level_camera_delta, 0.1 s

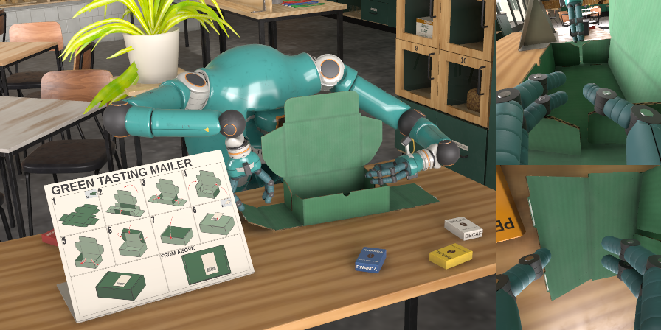R -23 767 1838, 20 97 14, 94 -23 24, 55, tips 0 -39 146, 12 33 146, -12 33 147. L 307 747 1931, -95 14 -28, -26 13 96, 17, tips 0 14 143, 12 -21 146, -12 -19 145. Base. Camera 1608, -2 34 94, 100 5 0

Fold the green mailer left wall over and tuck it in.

R513487504502500494484t500516497i500500500m500500500 L500516502503500501510t500508502i500500500m500497501 B500500500
